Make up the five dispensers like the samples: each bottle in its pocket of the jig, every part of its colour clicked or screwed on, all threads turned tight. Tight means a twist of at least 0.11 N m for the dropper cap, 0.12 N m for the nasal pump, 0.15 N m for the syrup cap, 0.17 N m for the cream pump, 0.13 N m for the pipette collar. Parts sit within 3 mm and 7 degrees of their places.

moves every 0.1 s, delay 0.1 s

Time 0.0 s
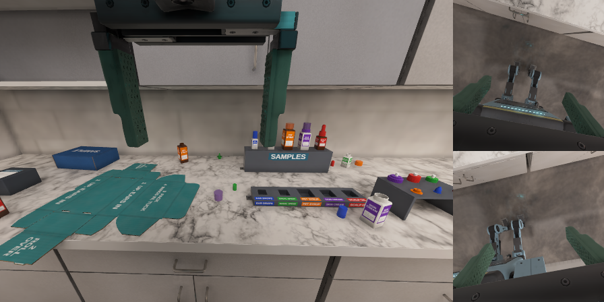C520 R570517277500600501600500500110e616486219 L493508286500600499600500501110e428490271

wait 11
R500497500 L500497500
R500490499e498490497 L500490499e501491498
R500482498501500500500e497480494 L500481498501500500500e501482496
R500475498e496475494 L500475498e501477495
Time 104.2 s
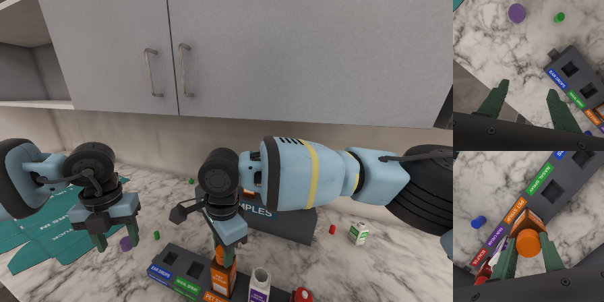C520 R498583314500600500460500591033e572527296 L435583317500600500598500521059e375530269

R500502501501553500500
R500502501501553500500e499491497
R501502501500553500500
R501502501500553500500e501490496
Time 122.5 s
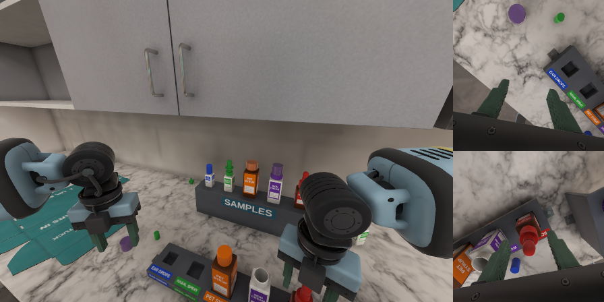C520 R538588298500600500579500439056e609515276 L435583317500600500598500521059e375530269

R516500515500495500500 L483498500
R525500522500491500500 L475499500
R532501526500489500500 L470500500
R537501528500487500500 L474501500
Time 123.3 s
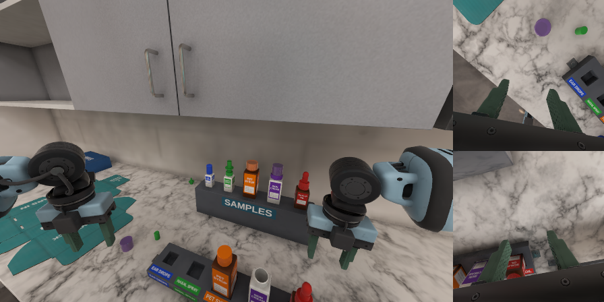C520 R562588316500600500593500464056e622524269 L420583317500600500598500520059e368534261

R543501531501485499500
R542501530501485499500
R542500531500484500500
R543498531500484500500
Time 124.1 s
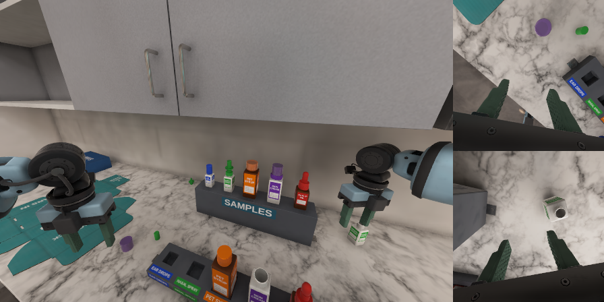C520 R600589342500600500600500508056e624531269 L420583317500600500598500520059e368534261

R520499516501492500500
R510499508
R503500503
R500500501
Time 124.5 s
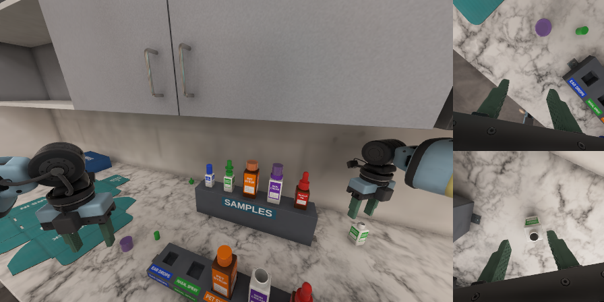C520 R610588349500600500598500520056e621532273 L420583317500600500598500520059e368534261

hold
R500502499
R504509496500503500500
R507519494500505500500
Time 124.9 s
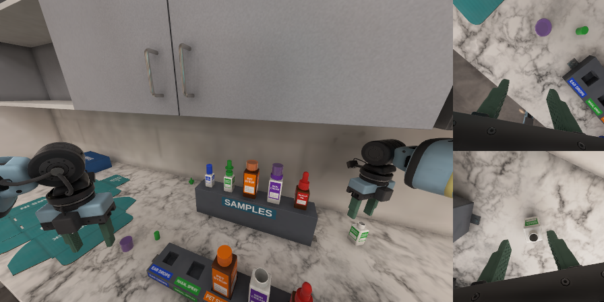C520 R610589349500600501598500519056e622533272 L420583317500600500598500520059e368534261

R506527495500504500500
R502530498500502500500
R500528500500501500500e500508503
R500524500
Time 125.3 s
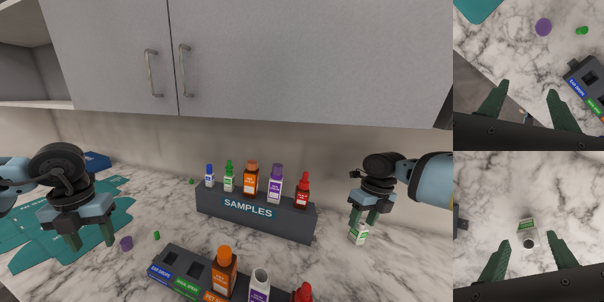C520 R612598347500600500599500514056e623537272 L420583317500600500598500520059e368534261

R500513500
R500505499
hold
hold
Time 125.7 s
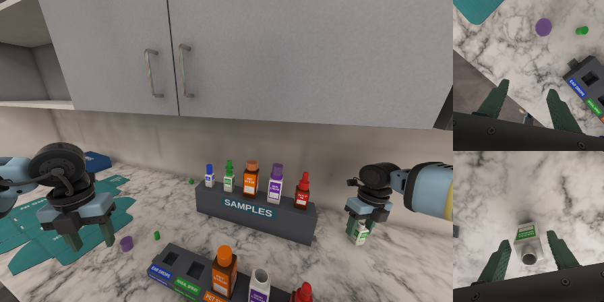C520 R612605347500600500599500514056e623539272 L420583317500600500598500520059e368534261

R500500500500500500475
hold
hold
hold
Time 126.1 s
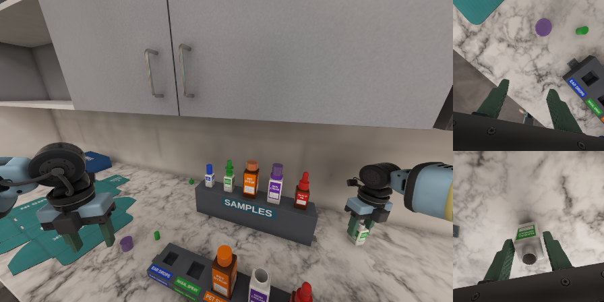C520 R612605347500600500599500514038e624539272 L420583317500600500598500520059e368534261

R500498500
R496490499
R491482496500500500496
R479480490
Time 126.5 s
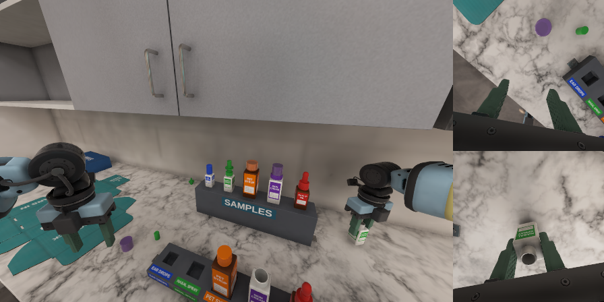C520 R611604347500600500599500514034e624538272 L420583317500600500598500520059e368534261

R468481484
R460483478e503487492
R457485474e501487495
R454488474e499489497
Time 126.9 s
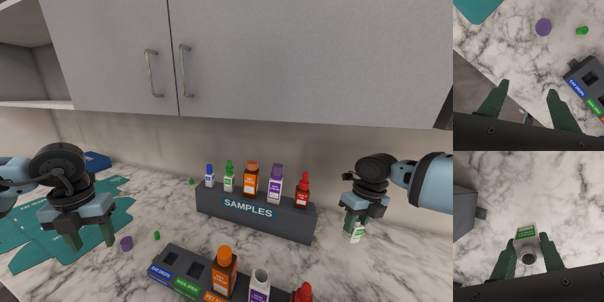C520 R596594339501600501599499514034e625532268 L420583317500600500598500520059e368534261

R452492476e495492503
R450494478e491491507
R450497481499500500500e486491512
R448498486e480490517
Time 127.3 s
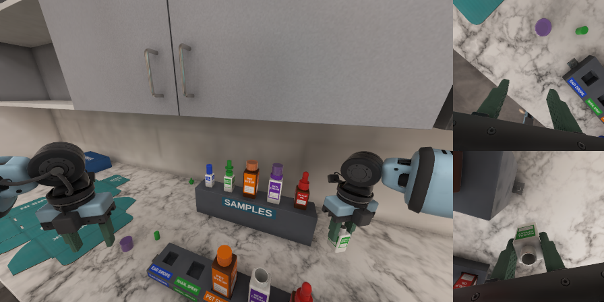C520 R578591331500600501599499514034e623529269 L420583317500600500598500520059e368534261

R447498491e476491520
R446498497e470491523
R446500501e465493525
R447500509e461497526
